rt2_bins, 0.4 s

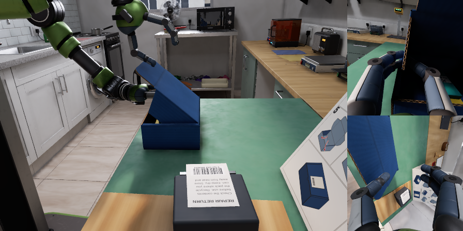R 525 79 257, 65 7 -76, 76 8 65, 65, tips 0 -42 145, 12 41 146, -12 40 146. L 513 224 97, 99 13 1, 13 -99 2, 0, tips 0 5 144, 12 -9 146, -12 -10 146. Base. Camera 700 -577 351, -21 90 -38, 98 21 -5

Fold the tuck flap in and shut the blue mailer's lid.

0 107 133 106 126 147 127 150 128 136 127 128 121 128 128 122 128 128 128 128 128 128 128 254 128 128 128 128 128 128 128 128 128 128 128 128
